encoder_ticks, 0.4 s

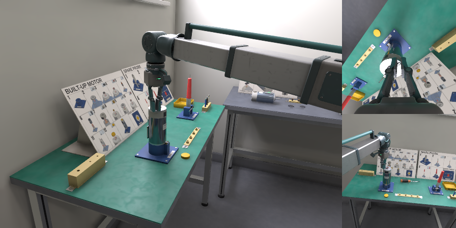R joints 20 96 170 170 0 -95 21, 799 -274 211, 1 0 -100, 66 75 1, 8. Torso joints 651. Base. Camera 452 498 500, 33 -88 -35, -93 -35 2
2277,3135,170,170,2050,964,2291,8,651,0,0,2048

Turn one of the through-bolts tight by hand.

2272,3135,174,174,2049,964,2911,7,651,0,0,2048
